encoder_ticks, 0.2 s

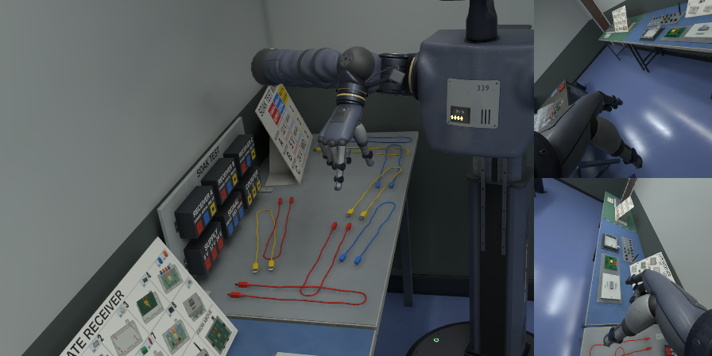R joints 110 42 -88 115 -105 84 -97, 518 -108 403, 1 14 -99, 99 -11 0, 72, tips 15 -12 123, 15 106 124, 6 43 74, -10 40 66, -22 39 60. L joints -34 66 81 128 89 -101 15, 315 461 394, 0 0 -100, -100 0 0, 96, tips 15 12 123, 21 -106 124, 4 -106 125, -13 -107 122, -28 -104 102. Torso joints 758. Base. Camera 1501 453 953, -71 -56 -43, -56 81 -15
3297,2524,1050,3360,849,3009,950,72,15,-12,123,15,106,124,6,43,74,-10,40,66,-22,39,60,1659,2802,2969,3506,3063,898,2218,96,15,12,123,21,-106,124,4,-106,125,-13,-107,122,-28,-104,102,758,0,0,2048

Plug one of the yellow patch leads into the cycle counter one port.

3298,2526,1050,3361,849,3009,949,72,15,-13,123,15,105,124,6,43,74,-10,41,66,-21,39,60,1659,2804,2968,3508,3063,899,2221,96,15,12,123,21,-106,124,4,-106,125,-13,-107,122,-28,-104,102,758,0,0,1982
